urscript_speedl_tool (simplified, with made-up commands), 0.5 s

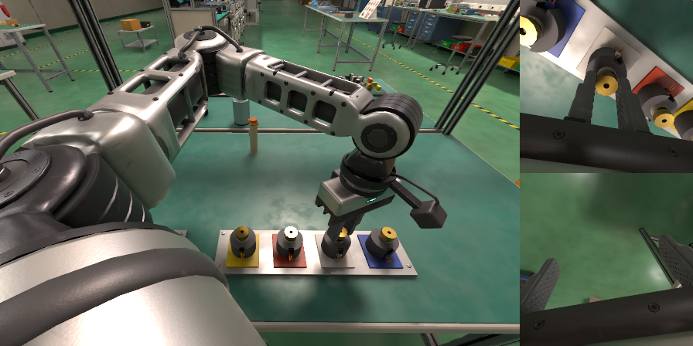R 435 121 -261, 0 100 1, -50 -1 87, 110. L 146 329 219, 0 100 0, -92 0 -38, 23. Base. Head 49 41. Camera 403, 0 66 75, 100 0 0

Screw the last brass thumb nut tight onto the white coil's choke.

right: speedl(in_tool([0.000, 0.000, 0.000, 0.00, 0.00, 0.00]), a=5)
right: rq_move(0)
left: speedl(in_tool([0.000, 0.000, -0.003, 0.00, 0.00, 0.80]), a=5)
left: rq_move(224)
set_base([0.000, 0.000, 0.000])
set_head([0.00, 0.00])
